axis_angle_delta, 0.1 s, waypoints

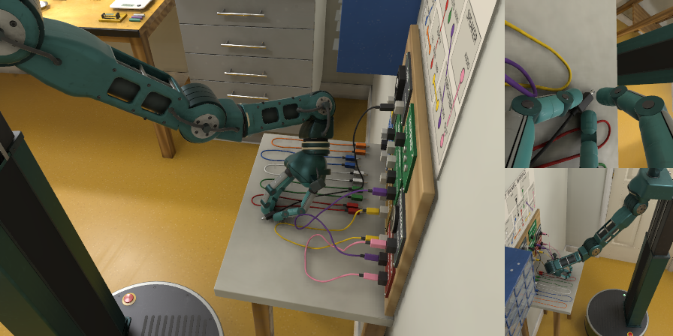R 429 78 20, -65 -39 -66, -72 58 37, 19, tips 0 -17 152, 16 9 153, -16 9 152. Camera 447 -539 746, -6 72 -69, 100 3 -6

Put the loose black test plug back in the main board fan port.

position: 0.1 0.0 -0.6; rotation: 0.66 -0.75 0.00 0.2; gripper: 0.9; thumb: 0.0 0.5 0.0; index: -0.4 -0.3 0.0; middle: 0.3 -0.2 0.0
